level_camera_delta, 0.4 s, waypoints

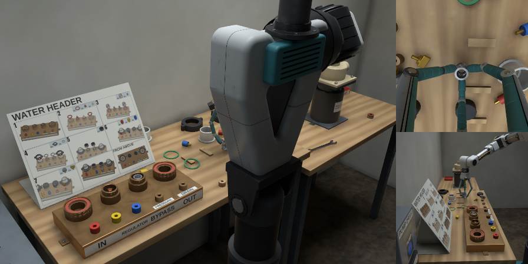R 112 742 1324, 0 100 -1, -20 0 98, 23, tips 0 -18 199, 15 8 199, -16 9 199. Base. Camera 787, 1 47 88, 100 -1 0

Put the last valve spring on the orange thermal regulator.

R459424459500480499485t500505499i493496498m506496498 B500500500
